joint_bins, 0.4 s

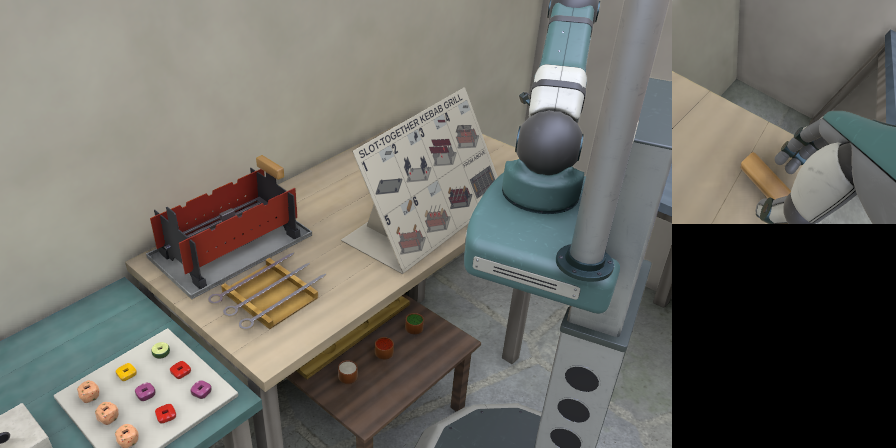R joints 80 60 89 9 39, 196 -583 49, 35 20 -91, -36 -87 -33, 41, tips 14 19 125, 21 75 125, 4 75 125. Torso joints 718. Base. Camera -146 1130 1042, 40 -70 -59, -88 -48 -2

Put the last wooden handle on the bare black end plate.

128 139 121 123 128 110 128 128 128 128 128 128 128 128 128 128 128 128 128
